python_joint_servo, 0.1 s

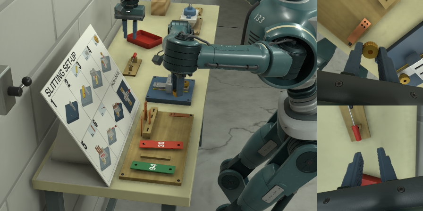R joints 99 37 -105 62 -79 85 -66, 590 -300 108, 1 0 -100, 100 -1 1, 25. L joints 103 31 -104 120 -84 79 119, 357 79 93, 0 0 -100, 53 -85 0, 26. Torso joints 387. Base. Camera 216 1493 891, 12 -85 -52, -99 -15 1
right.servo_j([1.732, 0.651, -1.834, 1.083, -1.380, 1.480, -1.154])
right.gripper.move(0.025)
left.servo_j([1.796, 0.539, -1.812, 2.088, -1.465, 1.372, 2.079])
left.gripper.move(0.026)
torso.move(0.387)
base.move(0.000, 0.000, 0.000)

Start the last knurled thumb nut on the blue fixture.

left.servo_j([1.807, 0.369, -1.788, 1.958, -1.415, 1.373, 2.515])
left.gripper.move(0.020)
